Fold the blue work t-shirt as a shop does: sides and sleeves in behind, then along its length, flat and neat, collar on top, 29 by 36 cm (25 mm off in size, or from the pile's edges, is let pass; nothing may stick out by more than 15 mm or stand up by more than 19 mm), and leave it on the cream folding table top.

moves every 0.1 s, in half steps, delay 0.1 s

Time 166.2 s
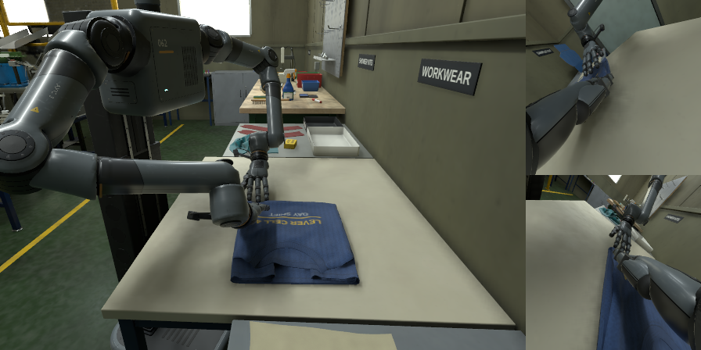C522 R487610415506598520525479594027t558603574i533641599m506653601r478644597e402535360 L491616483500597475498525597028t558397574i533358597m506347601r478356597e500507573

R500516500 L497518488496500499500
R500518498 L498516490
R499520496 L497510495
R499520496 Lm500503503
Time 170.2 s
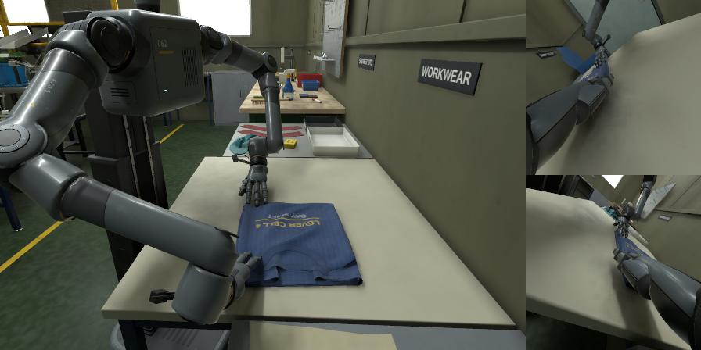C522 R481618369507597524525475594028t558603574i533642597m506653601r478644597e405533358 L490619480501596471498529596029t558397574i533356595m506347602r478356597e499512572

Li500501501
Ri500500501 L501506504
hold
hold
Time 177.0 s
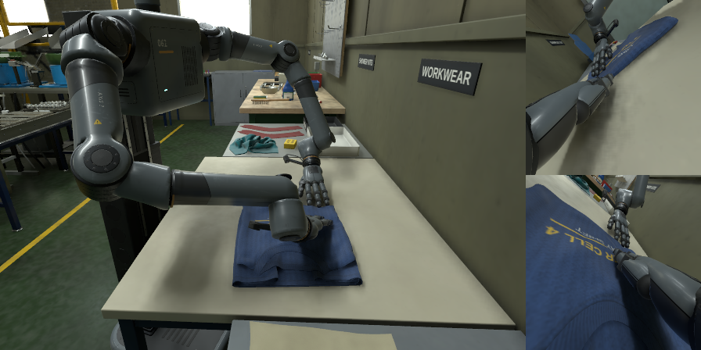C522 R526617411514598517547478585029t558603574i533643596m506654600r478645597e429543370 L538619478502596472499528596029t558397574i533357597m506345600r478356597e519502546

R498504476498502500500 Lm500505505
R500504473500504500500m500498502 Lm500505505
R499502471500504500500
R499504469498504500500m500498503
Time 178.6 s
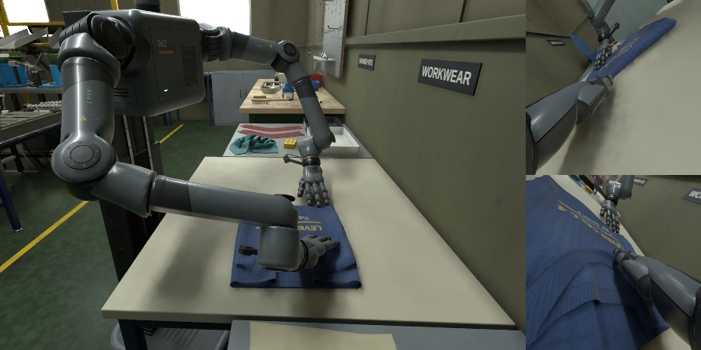C522 R524618388517597516554477581028t558603574i533642597m506653601r478644597e425541366 L538619478502596471499529596028t558397574i533357597m506347601r478356597e519502546

R498506476500506500500
R498506474500506502500
R498506474499504502500
R498504476498504500500
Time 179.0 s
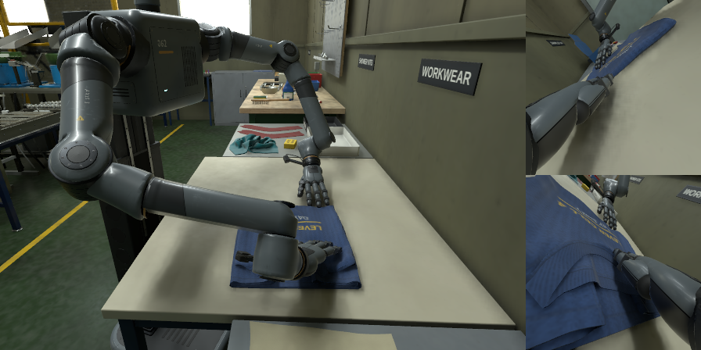C522 R524618383518597517556476579028t558603574i533643596m506653601r478644597e425541366 L538619478502596471499529596028t558397574i533357597m506347601r478356597e519502546

R498506476499506502500m500497504
R498506476499506502500
R498506476498506500500
R498506476500506502500m500496504
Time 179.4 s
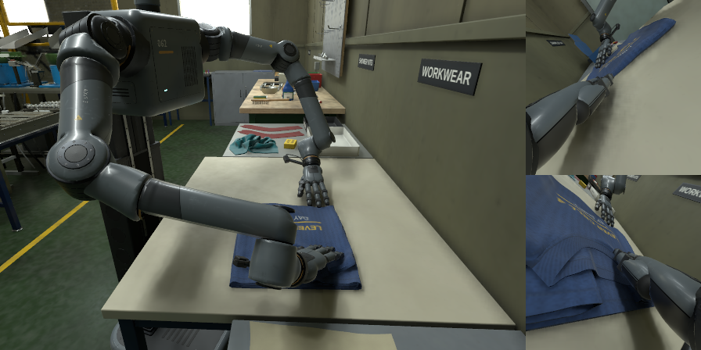C522 R523618379519597516558476577029t558603574i533643596m506654601r478644597e424540365 L538619478502596471499529596028t558397574i533357597m506347601r478356597e519502546

R498506476500506502500 Lm500505506
R498506476m500496504
R497508478499504502500m500496504
R499506488
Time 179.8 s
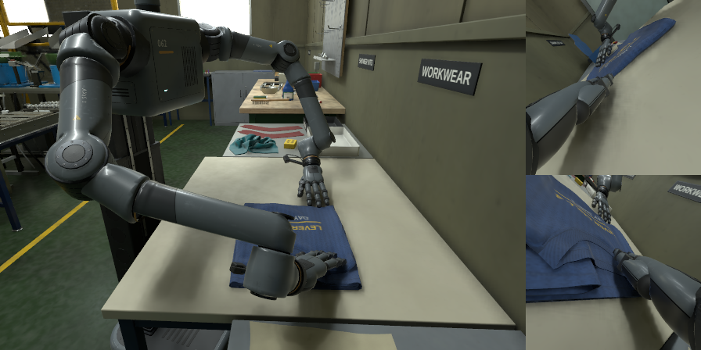C522 R523619374520597516561475575028t558603574i533643596m506653601r478644597e424540365 L538619478502596471499529596028t558397574i533357597m506347601r478356597e519502546

hold
Lm500506506
Ri500498502m500496505
L500502500
L500490502
L500478502506500501500
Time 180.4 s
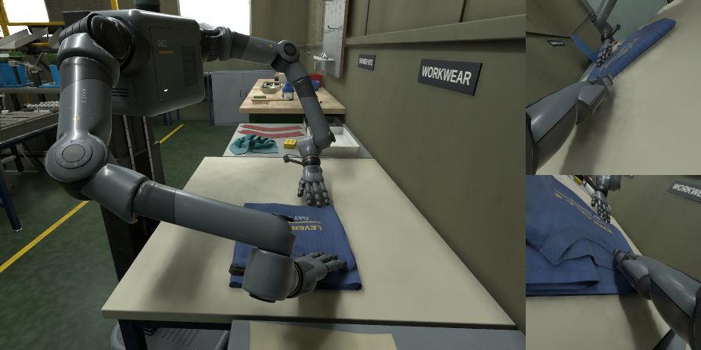C522 R523619373520597516561475575028t558603574i533643596m506653601r478644597e424540365 L538619478502596471499529596028t558397574i533357597m506348602r478356597e519502546

R500506498 L500472502m500502502e507462494
Ri500498501 L500468502504500501500m500496496e505460497
L500470502m500495495
R500504498 L500472502504498501500m500496496
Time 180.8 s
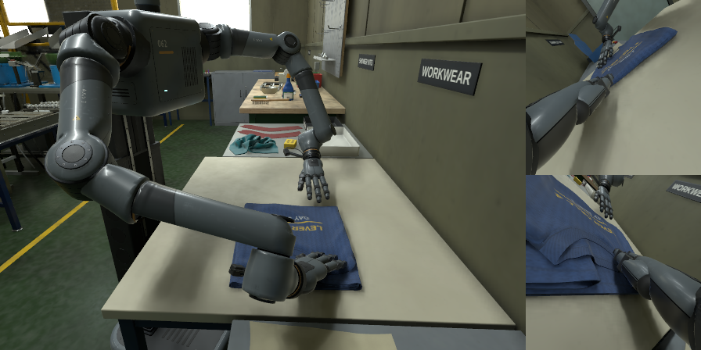C522 R523619373520597516561475575028t558603574i533642596m506653601r478644597e424540365 L538612479502597475499525597027t558397574i533357597m506350604r478356597e519495546

R500496498497502503500 L501474504504498501500
R500486500497502505500i500498503 L501476506504498501500
R498480500498502507500m500496504e496480484 L500476508504496501500
R500476498497500505500i500500501m500497502 L498476511504496501500
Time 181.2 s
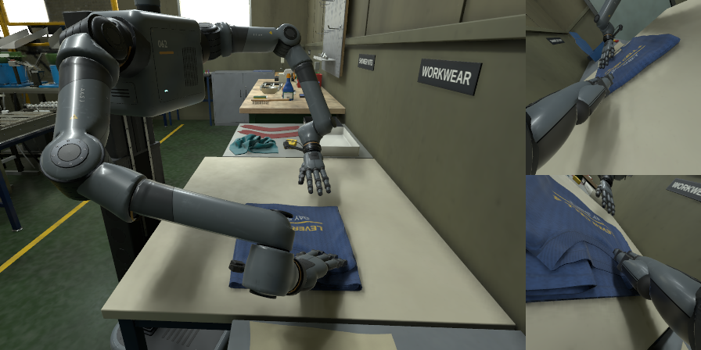C522 R522617373519597515562476575026t558603574i533641598m506651604r478644597e423540364 L538607480502597478497522597028t558397574i533357597m506347602r478356597e519489547

R500474498497500503500i500502498m500499500 L499478513504496501500
R498474499499500504500m500503497r500500499 L499478515504496501500
R495472495499500504500m500504497 L498478519504498501500
R493470489497500505500m500503497 L499478521505498503500
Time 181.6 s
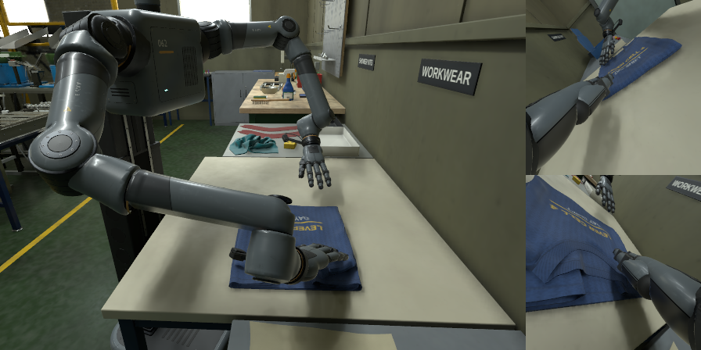C522 R522611372516598514563480575027t558603574i533642597m506651604r478643597e422536361 L538602483502598481494519598028t558397574i533357597m506347602r478356597e518482549

R487470480497500505500r500501500 L497480523505496503500
R483470473497500505500 L497480523504496501500
R477470464497502505500 L498482525504496501500
R474468459497502505500 L498482527504496501500
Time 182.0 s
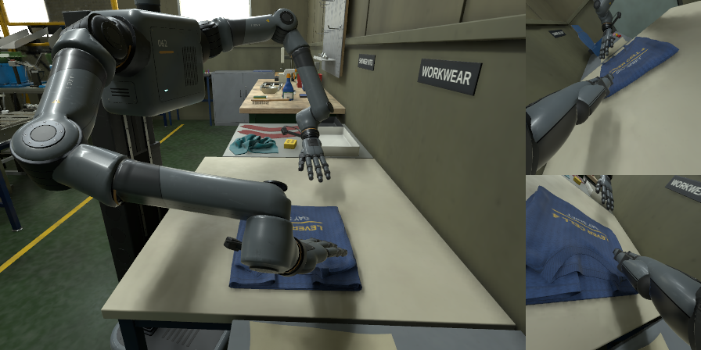C522 R519605367512599511564484575028t558603574i533643596m506653602r478645597e419531358 L538597489502599484491516598028t558397574i533357597m506347602r478356597e516476551

R470466454497500505500 L497484532506496501500
R468466446497500505500 L497484532506498501500
R465466441498500507500 L498484533504498501500
R466468442 L497486532504496501500
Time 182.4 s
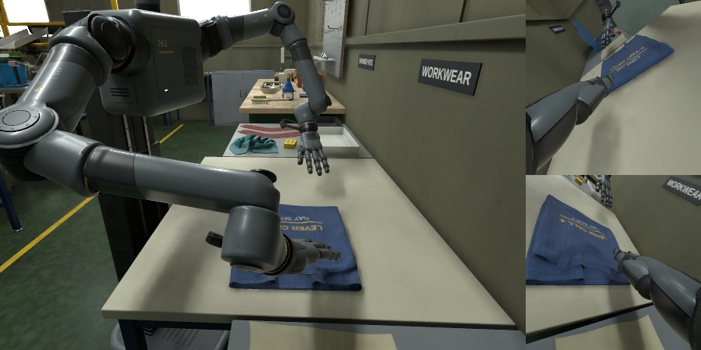C522 R512597356509599509565488575028t558603574i533643596m506653602r478645597e414526354 L537594496502599488489512599028t558397574i533357597m506347602r478356597e514471554

R477480466499500502500e489478490 L498494519
R493494489
L500500502
R502500500
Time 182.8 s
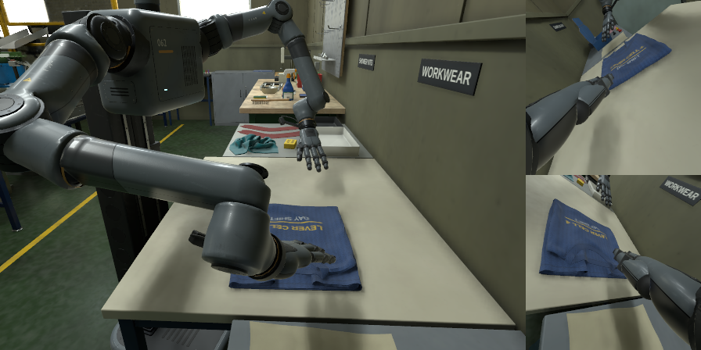C522 R508593350507599508565489575028t558603574i533643596m506653602r478645597e411521352 L537592499502599490487510599028t558397574i533357597m506347602r478356597e512468555

R500500502 L501500494
R510504516 L510500463498502500500
R520512532501500498500 L520502429496504499500
R525514537501502496500 L525504416
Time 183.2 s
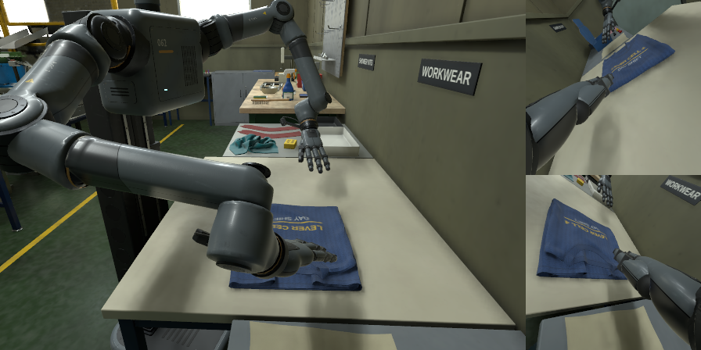C522 R509594352507599508565489575028t558603574i533643596m506653602r478645597e412522352 L539592494502599489489511599028t558397574i533357597m506347602r478356597e513469553

R523516536501502496500 L525506416498502499500
R521516534 L522504419496504499500
R518516533501500496500 L521506423496504499500
R518516531 L522506427495504497500
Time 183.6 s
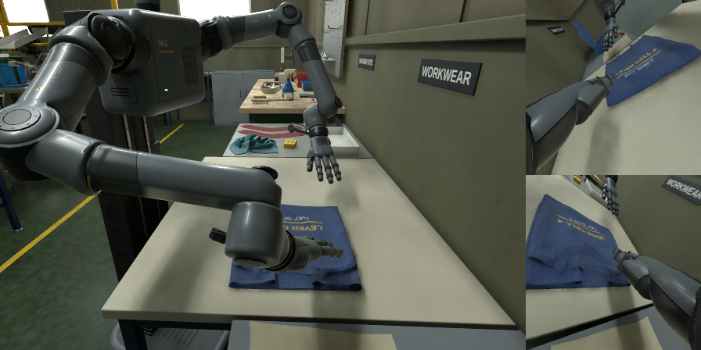C522 R515598360510599509565487574028t558603574i533643596m506653602r478645597e414526354 L543594475501599486491514599028t558397574i533357597m506347602r478356597e519473542

R517518527501500496500 L520508427495504497500
R516518525 L519510432494504499500
R513520521501502496500 L519510434495504497500
R512518518501502496500 L518510438495502497500
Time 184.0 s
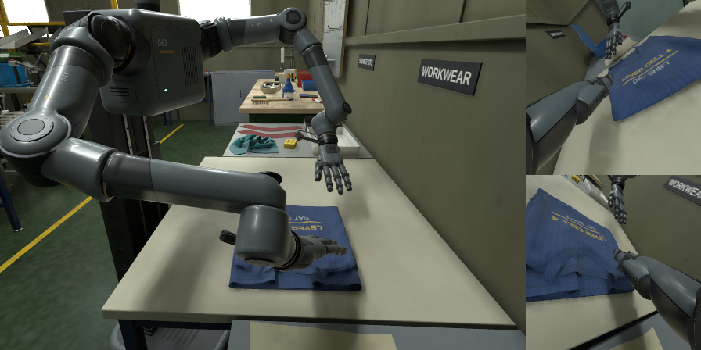C522 R519602366513599509565485574028t558603574i533643596m506653602r478645597e416529356 L548596460502599483494517598028t558397574i533357597m506347602r478356597e523478531

R508520517501500496500 L517510440496502499500
R507520513501500496500 L516512445496504499500
R506522507501500498500 L515512449495504497500
R505522505501500498500 L513512452495504497500
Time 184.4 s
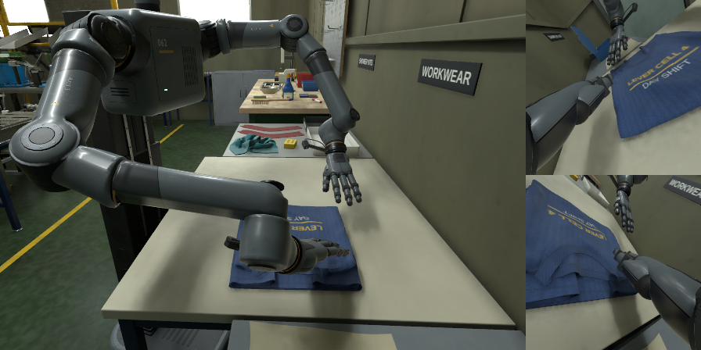C522 R521606368516598510565482574028t558603574i533643596m506653602r478645597e418532358 L551598447502598480497520598028t558397574i533357597m506347602r478356597e524484521

R503522505501500498500e507508504 L512514456495504497500
R502524501501500498500e508508506 L511514460495502497500
R502524501501500498500e511512510 L510514465496502499500
R502524501 L509516469496504499500
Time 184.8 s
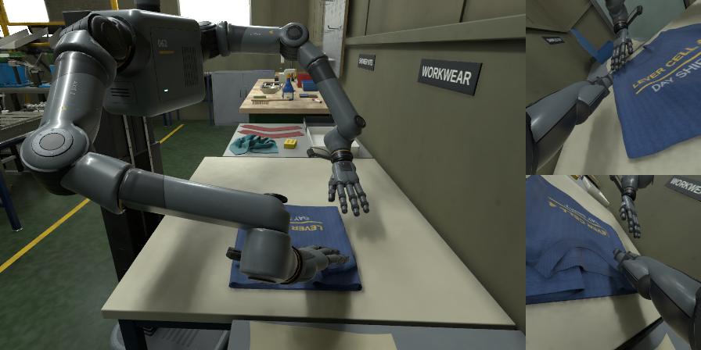C522 R521612369517598511565480573028t558603574i533643596m506653602r478645597e420535360 L554601437503597477499523597028t558397574i533357597m506347602r478356597e524490514

R502526500501500498500 L508516471496504499500
R502528501503500497500 L507516476496504499500
R500526502 L506516480495504497500
R500516502 L505520485
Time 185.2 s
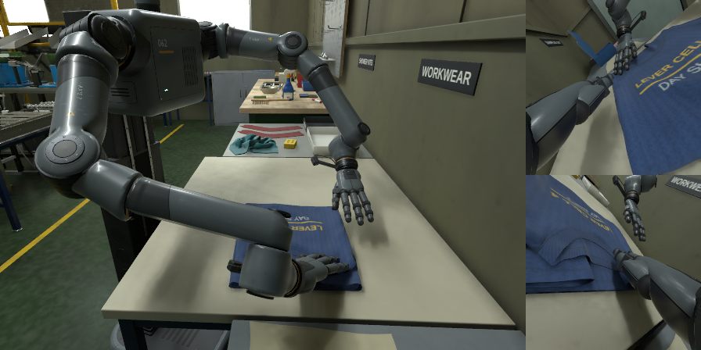C522 R522618370519597513565478573028t558603574i533643596m506653601r478645597e422538363 L555605431502596474503526596028t558397574i533357597m506347602r478356597e522497508

L505522486498500499500
L505526486498500499500
Rm500499502 L503532489498502499500
Ri500499501 L503534489498502499500
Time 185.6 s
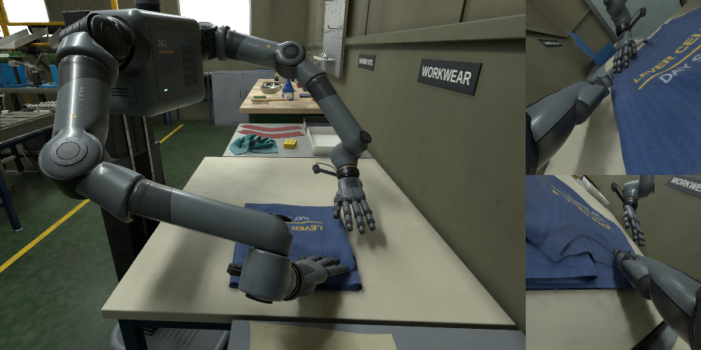C522 R522618370520597514564477573029t558603574i533643596m506654600r478645597e423539364 L556610428503596472504528596028t558397574i533357597m506347602r478356597e521504505

Rm500498503 L503534489498500499500
L502530491498500499500
Rm500498502 L502526493
Ri500499502m500497502 L503520497498500499500
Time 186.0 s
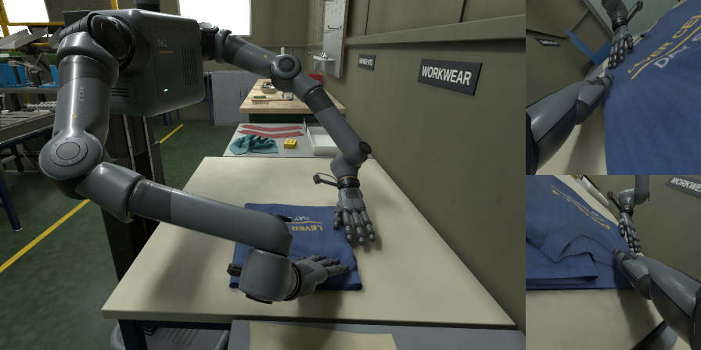C522 R522618370520597514564477573029t558603574i533643596m506654601r478645597e423539364 L557617425503595470505530595028t558397574i533357597m506347602r478356597e517513501

Rm500498502 L500514498498502499500
Rm500497503 L500508502
L501502506e499498494
L501500514t501500500
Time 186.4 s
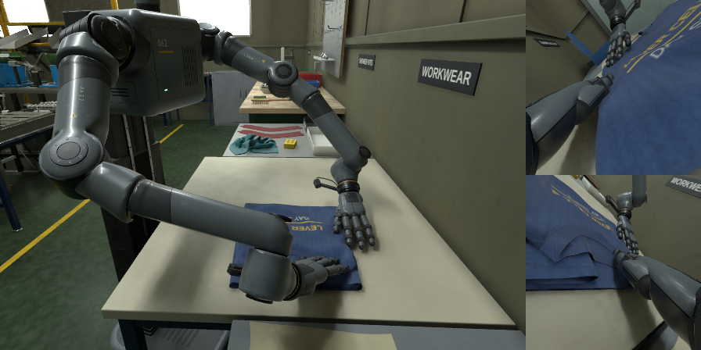C522 R522618370520597514564477573028t558603574i533643597m506653601r478645597e423539364 L557620426503595469506531595028t557397574i533357597m506347602r478356597e514518499

L503500520
L503502528
L504502532
Ri500499500 L505500536
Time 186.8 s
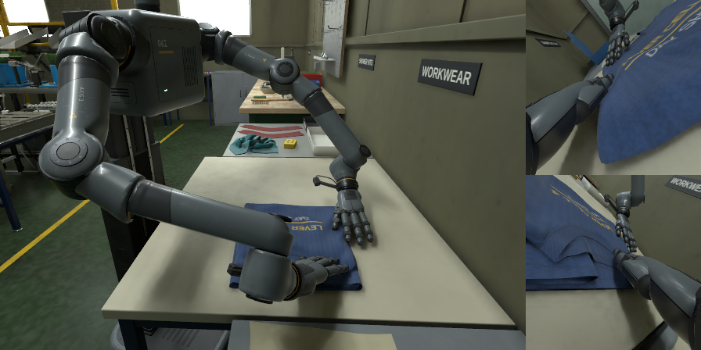C522 R522618370520597514564477573028t558603574i533643597m506653601r478645597e423539364 L558620430504595469506531595028t558397574i533357597m506347602r478356597e516516501

Rm500497504 L503500538
L503500538
L503502538
L504502540t499499500
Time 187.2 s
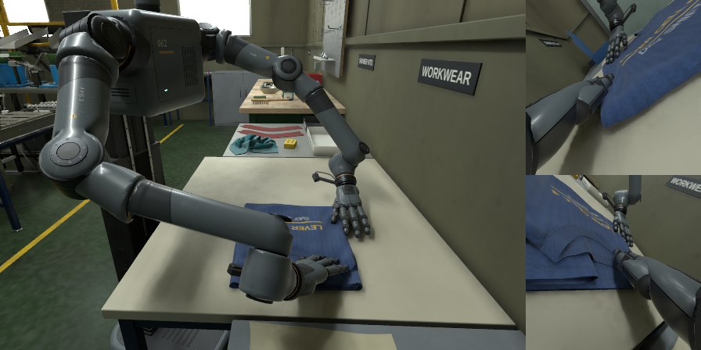C522 R522618370520597514564477573028t558603574i533643596m506653601r478645597e423539364 L558620439504595469506531595028t558397574i533357597m506347602r478356597e518514507

L503502538
L503500536
L504500534t499500500
L503500530t499500500
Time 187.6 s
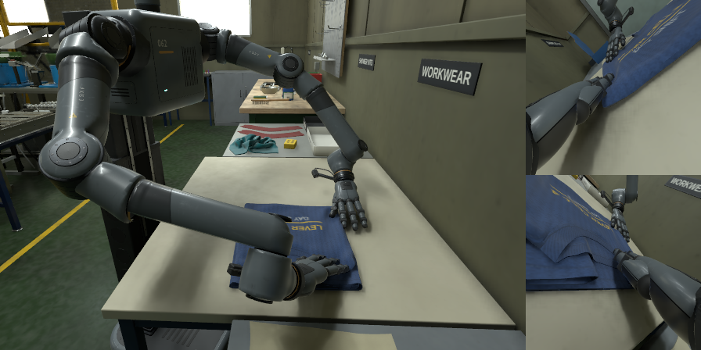C522 R522618370520597514564477573028t558603574i533642596m506653601r478645597e423539364 L559620447504595469506531595028t559397574i533357597m506347602r478356597e520512513

Rm500496503 L503502528t499500500
Ri500500501 L500502527t498499500
L501500529t498499500
L501500529
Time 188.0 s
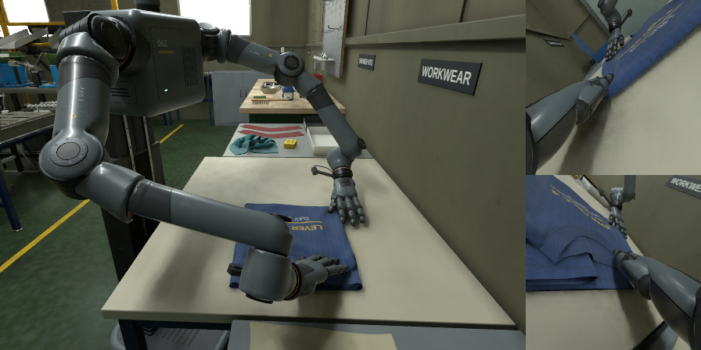C522 R522618370520597514564477573028t558603574i533643596m506653601r478645597e423539364 L559620453504595469506531595028t558397574i533357597m506347602r478356597e520511517

Rm500497504 L503500528t501500500
Ri500499501m500497505 L500500525t500500501
L500500527
L500500527t501500500
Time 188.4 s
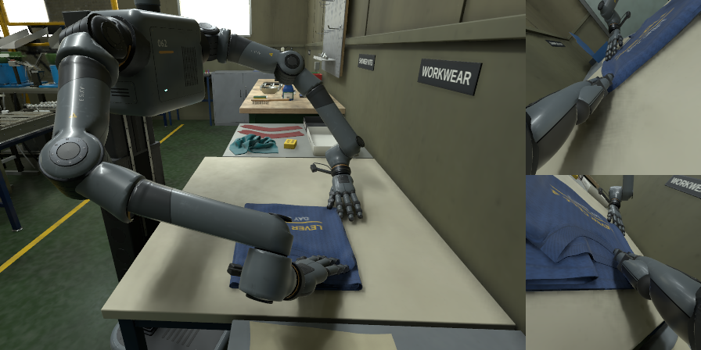C522 R522618370520597514564477573028t558603574i533643597m506653601r478645597e423539364 L560620459504595469506531595028t558397574i533357597m506347602r478356597e521510521

L500500527t501500500
Rm500497503 L500502527
L498502525t499500500
L500500525t501500500
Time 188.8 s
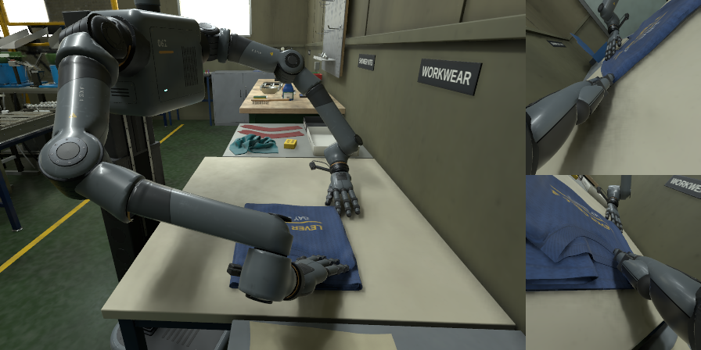C522 R522618370520597514564476573028t558603574i533643597m506653602r478645597e423539364 L560620465504595469506531595028t559397574i533357597m506347602r478356597e521510524

L500500525t499500500
Rm500497503
L499500504
L500500500
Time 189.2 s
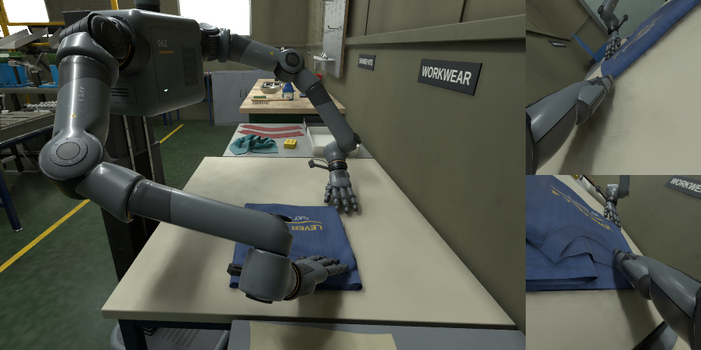C522 R522618370520597514564476573028t558603574i533643597m506653602r478645597e423539364 L560620469504595469506531595028t558397574i533357597m506347602r478356597e521509527

hold
R498502499m500497503
R497496497 L502490500
R496492493 L502480501502498500500
R495494489499502502500m500498502 L502476501
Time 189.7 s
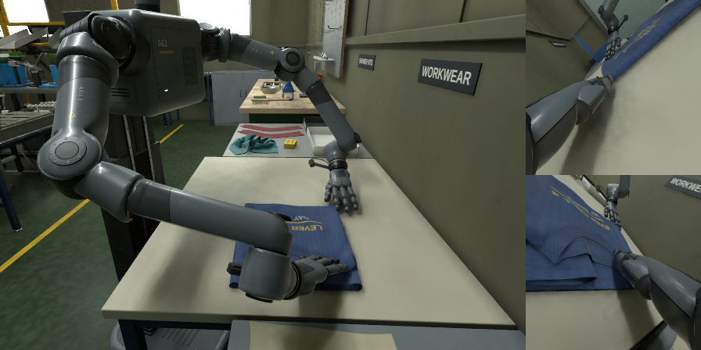C522 R522618369519597514564477573027t558603574i533642597m506652602r478645597e423539364 L560619469504595469506531595028t557397574i533357597m506347602r478356597e521508527

R495498487500504500500i500500499 L500476502502498501500
R494500483500504500500 L501476504
R493500481498504500500i500501499m500500501 L501476506502500500500
R493500479498504500500m500501500 L502476508504500499500
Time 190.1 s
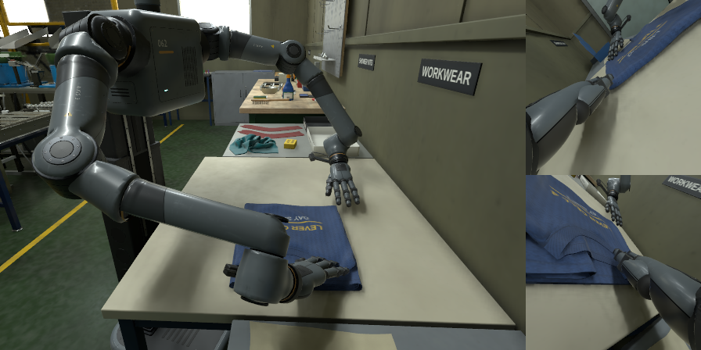C522 R521617366519597513566477572027t558603574i533642596m506651603r478645597e421538363 L560613470504596471504529596028t557397574i533357597m506347602r478356597e522502529

R493500479500504500500 L499478506504498501500
R490500478m500500499 L499478506502496501500
R490500478500504500500m500501498 L498478509504496501500
R490500478500504500500m500501498 L493478514507496502500
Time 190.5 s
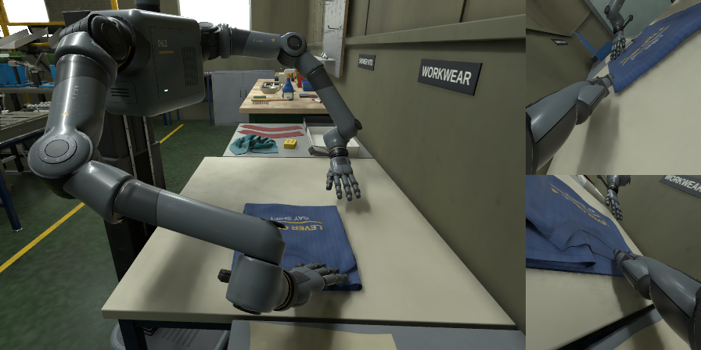C522 R519617361520597512568477570028t558603574i533643596m506652603r478645597e420538362 L560608471505596473502526596028t557397574i533357597m506347602r478356597e523496531

R491498480500504500500m500501499 L488478517505496503500
R491488481499502502500 L484480520505494503500
R489478482499502504500 L481480525507494502500
R488466482499500504500e487474480 L479478526505496503500
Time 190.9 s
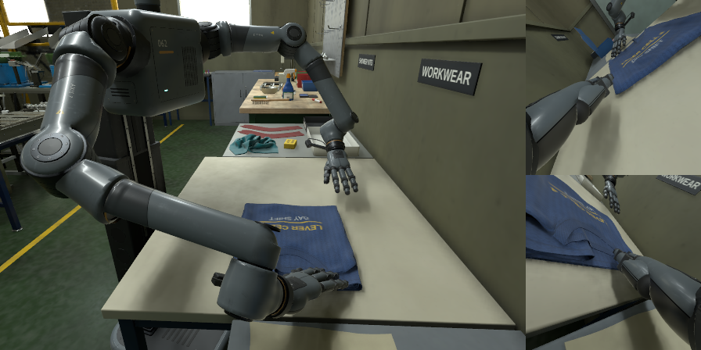C522 R517615357519598511570479568028t558603574i533643596m506653601r478645597e419537361 L558604476504597478498522598028t557397574i533357597m506347602r478356597e523489534

R486460485499500506500 L474480529505496503500
R488460486498498507500 L471480532507494502500
R487464487497496505500 L470480536507494502500
R487464487497494505500 L468480537505496503500
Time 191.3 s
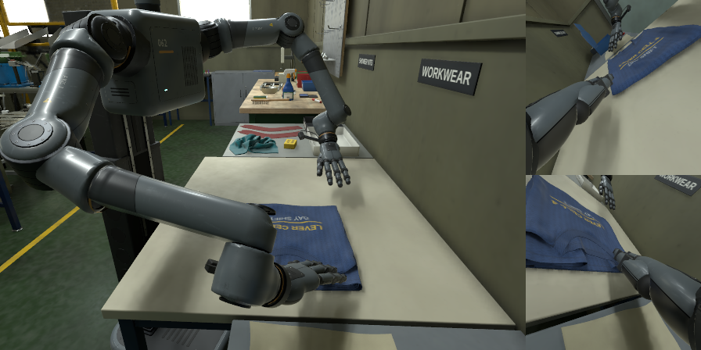C522 R514607353515598510570482569028t558603574i533643596m506653601r478645597e416531357 L552599483503598483494517598028t557397574i533357597m506347602r478356597e521481540

R485464487498494507500 L464480539505496503500
R485464489498494507500 L461482542505496503500
R486464491497494505500 L459482545505496503500
R486462491497494505500 L458482547507494502500
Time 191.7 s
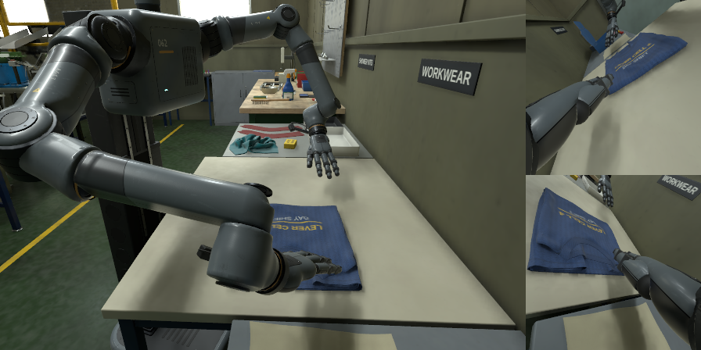C522 R510599351510599508568487572028t558603574i533643596m506653601r478645597e413526354 L544595492502599486491514599028t557397574i533357597m506347602r478356597e518473547

R486464493499494504500 L459484545507494502500
R491478496499496504500 L476490526
R496494499
L500502500
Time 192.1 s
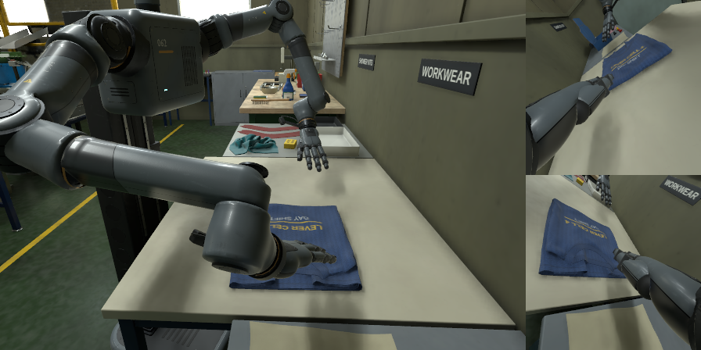C522 R508593350507599507565490575028t558603574i533643596m506653601r478645597e411522352 L537592499502599489487511599028t557397574i533357597m506347602r478356597e513468554

hold
L500500500
hold
hold
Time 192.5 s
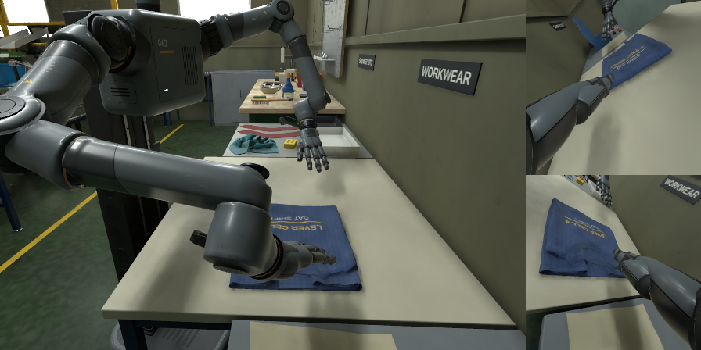C522 R508594349507599507566490575028t558603574i533643596m506653601r478645597e411522352 L537592499501599490487510599028t557397574i533357597m506347602r478356597e513468554

R499500502
hold
hold
hold
R493502532502496500500 L502504465498502499500
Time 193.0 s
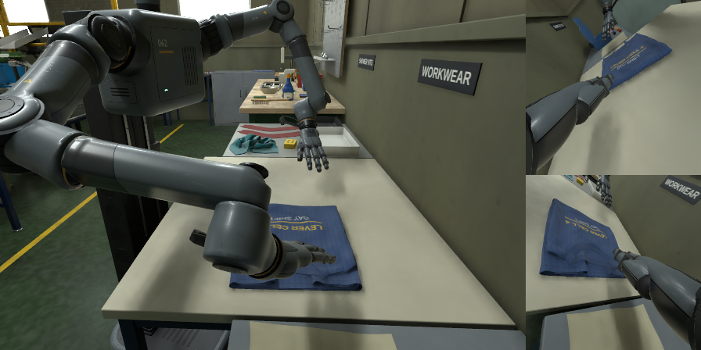C522 R508594350507599507566490575028t558603574i533643596m506653601r478645597e411522352 L537592499501599490487510599028t557397574i533357597m506347602r478356597e513468554

R489504566501492498500e479496499 L505508429496504499500
R489508575501492498500e479496499 L507510418496504499500
R488510571501492498500 L507512420493504498500
R488510571501492498500 L506512424493506498500
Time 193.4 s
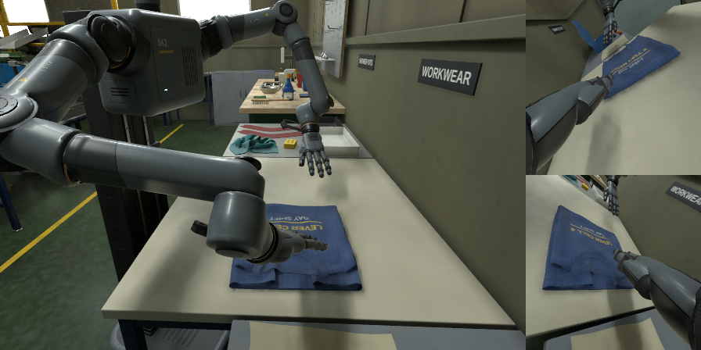C522 R506594361508599508562489578028t558603574i533643596m506653601r478645597e408521352 L538594487501599488490513599028t557397574i533357597m506347602r478356597e517471548

R490510568501492498500 L505512429493506498500
R491512564501490498500 L504512433493504498500
R492514560501490498500 L505514435495504497500
R490514554503492497500 L506514439495504497500
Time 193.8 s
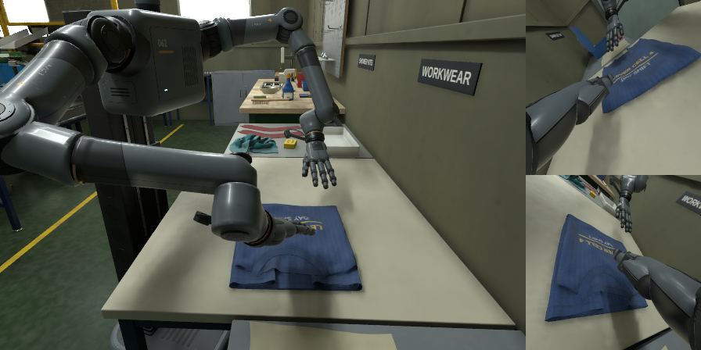C522 R504597376509599510557487581028t558603574i533643596m506653601r478645597e405523353 L539597471502599483494517598028t557397574i533357597m506347602r478356597e521478540

R491514549503492497500 L504514441493504498500
R492514545501492498500 L503514446493504498500
R495516540501492498500 L505514452493504498500
R496516534501492498500 L504516456493504498500
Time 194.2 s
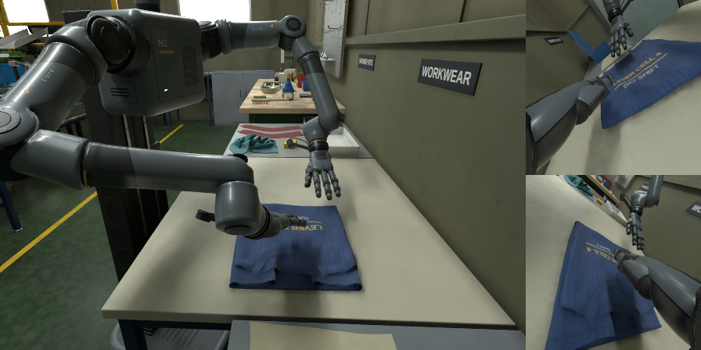C522 R502600387510599512551485585028t558603574i533643596m506653601r478645597e405526355 L540600458503598479497521598028t557397574i533357597m506347602r478356597e523484533

R495518532501492498500 L505516460493504498500
R496518526501492498500 L504518464495506497500
R496518519501492498500 L501518471495506497500
R497518515 L502516475493504498500
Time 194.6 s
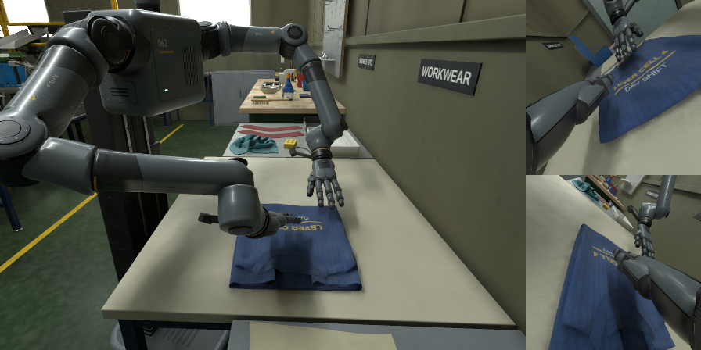C522 R502604394511599513546483587028t558603574i533643596m506653601r478645597e406529356 L541604449503597475501525597028t557397574i533357597m506347602r478356597e524491528

R499520513e509506502 L502518481493502498500
R500522510502500500500 L501520485495502497500
R500524510 L501522487
R498526509 L502526489498502499500
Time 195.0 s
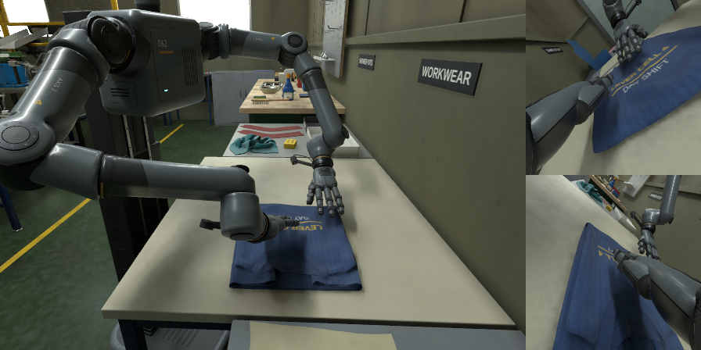C522 R501609397511598514543482588028t558603574i533643596m506653601r478645597e407532357 L541608444504595471504529596028t557397574i533357597m506347602r478356597e523497525

R499528506 L500528490496502499500
R499530504 L500528490
R499528502502500500500 L500528492498500499500
R500516502 L501526494498502499500
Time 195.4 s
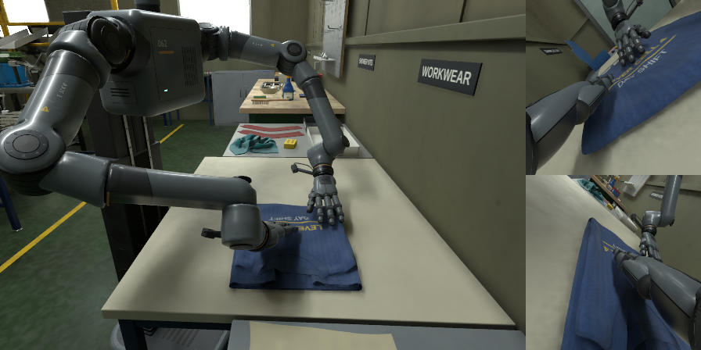C522 R501615398511598515543482588028t558603574i533643596m506653601r478645597e408535360 L541614441504595469505531595028t557397574i533357597m506347602r478356597e523504523

L501522494498502499500
L501518496498500499500
Ri500499501m500499501 L501514498496500499500
L504510501
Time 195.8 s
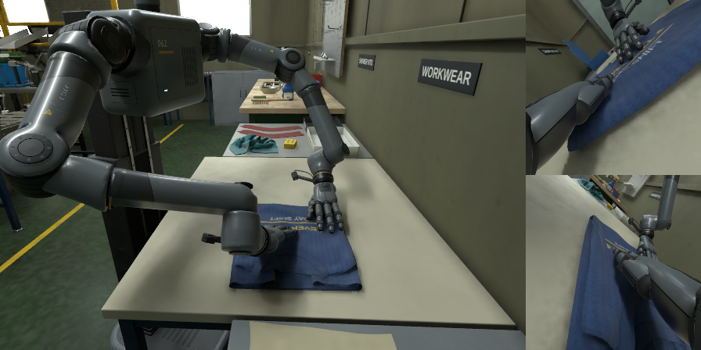C522 R501617399512598516543480588029t558603574i533643596m506653601r478645597e409536361 L542619440505594467506533594028t557397574i533357596m506347602r478356597e521509521

L509508502
L513506503
R500502498 L517506504500500502500
Rm500499501 L522504507i500502502
